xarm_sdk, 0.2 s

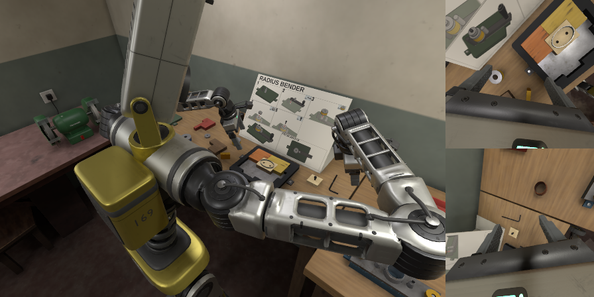R 463 -332 185, 39 -11 -91, -81 -51 -29, 78. L 471 111 98, 30 -18 -94, -82 -56 -16, 110. Base. Camera -163 -442 702, 54 57 -62, 69 -72 -6
right.set_servo_cartesian([462.9, -332.2, 184.6, -162.3, -16.6, -63.3])
right.set_gripper_position(602)
left.set_servo_cartesian([471.1, 111.2, 97.7, -170.4, -18.5, -58.8])
left.set_gripper_position(850)
base.move(0.0, 0.0, 0.0)

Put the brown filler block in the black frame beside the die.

right.set_servo_cartesian([463.1, -331.9, 184.4, -162.2, -16.7, -63.4])
left.set_servo_cartesian([465.5, 129.2, 97.7, -170.5, -19.8, -49.2])
base.move(0.1, -0.1, 0.0)
